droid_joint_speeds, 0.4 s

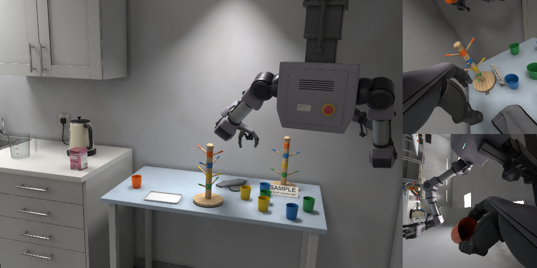R joints 26 9 98 118 -87 -108, 504 -37 1277, 33 93 -12, -71 33 62, 50, tips 14 13 124, 23 78 125, 5 78 125, -12 43 56, -28 41 50. L joints 23 38 83 77 -95 -63, 500 400 1049, -3 -10 -99, -36 93 -8, 70, tips 15 -5 124, 24 -89 126, 5 -89 126, -11 -40 66, -27 -38 59. Torso joints 616. Base. Camera -1486 -124 1568, 90 37 -22, 39 -92 3

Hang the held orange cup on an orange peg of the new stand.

[-0.29, -0.14, 0.33, -0.34, 0.03, -0.44, 0.64, 0.000, 0.000, 0.000, 0.000, 0.000, 0.000, 0.000, 0.000, 0.000, 0.000, 0.000, 0.000, 0.000, 0.000, 0.000, 0.10, -0.06, 0.51, 0.22, -0.01, 1.08, 0.28, 0.000, 0.000, 0.000, 0.000, 0.000, 0.000, 0.000, 0.000, 0.000, 0.000, 0.000, 0.000, 0.000, 0.000, 0.000, 0.000, 0.000, 0.000, 0.000]
